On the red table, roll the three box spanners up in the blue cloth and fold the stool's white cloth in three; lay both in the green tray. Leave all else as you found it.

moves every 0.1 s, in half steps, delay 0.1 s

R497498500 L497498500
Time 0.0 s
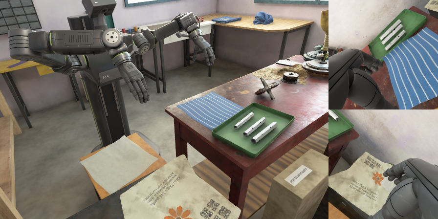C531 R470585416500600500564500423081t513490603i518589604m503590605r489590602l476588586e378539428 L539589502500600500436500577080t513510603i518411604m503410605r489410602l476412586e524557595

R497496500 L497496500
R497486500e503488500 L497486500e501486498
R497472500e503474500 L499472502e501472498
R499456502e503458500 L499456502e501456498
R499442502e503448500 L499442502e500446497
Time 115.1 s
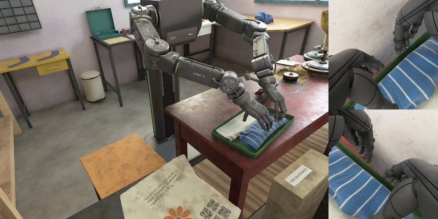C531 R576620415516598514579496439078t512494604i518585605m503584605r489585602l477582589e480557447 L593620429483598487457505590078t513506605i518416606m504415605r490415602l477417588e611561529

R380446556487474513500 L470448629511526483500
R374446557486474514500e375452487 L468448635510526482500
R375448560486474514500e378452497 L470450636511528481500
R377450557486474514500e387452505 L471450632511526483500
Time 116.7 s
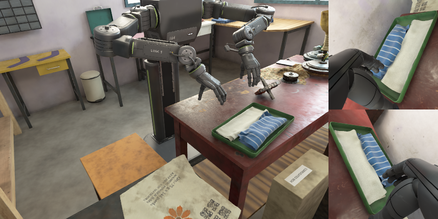C531 R538604432500600500593500464078t512494604i518585605m503584605r489585602l477584588e443544447 L585604469500600500484500599078t513506605i518416606m504415605r490415602l477417588e627550552

hold
hold
hold
hold
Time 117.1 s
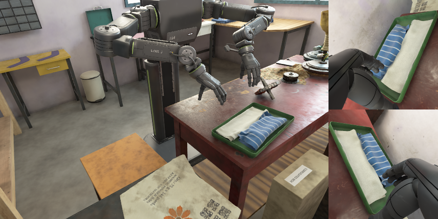C531 R538604432500600500593500464078t512494604i518585605m503584605r489585602l477584588e443544447 L585604469500600500484500599078t513506605i518416606m504415605r490415602l477417588e627550552

hold
hold
hold
hold
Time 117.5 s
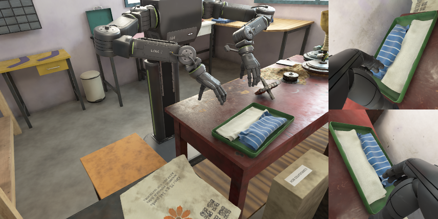C531 R538604432500600499593500464078t512494604i518585605m503584605r489585602l477584588e443544447 L585604469500600500484500599078t513506605i518416606m504415605r490415602l477417588e627550552

done
